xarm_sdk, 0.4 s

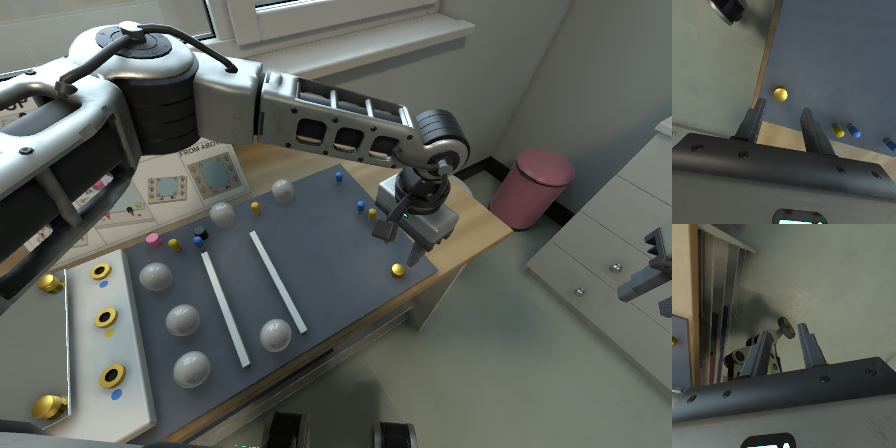R 301 -385 155, 0 0 -100, -38 -92 0, 36. L 396 -84 95, -1 1 -100, 75 66 0, 46. Base. Head 5 52. Camera 115 6 509, 61 5 -79, 8 -100 0
right.set_servo_cartesian([300.7, -384.5, 155.2, 180.0, -0.2, -22.4])
right.set_gripper_position(276)
left.set_servo_cartesian([395.7, -83.8, 95.4, -179.9, -0.7, 131.3])
left.set_gripper_position(356)
base.move(0.0, 0.0, 0.0)
head.move(4.5, 52.0)

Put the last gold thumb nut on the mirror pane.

right.set_servo_cartesian([300.7, -384.4, 155.3, 180.0, -0.2, -22.4])
left.set_servo_cartesian([398.5, -89.3, 92.3, -179.7, -0.2, 131.2])
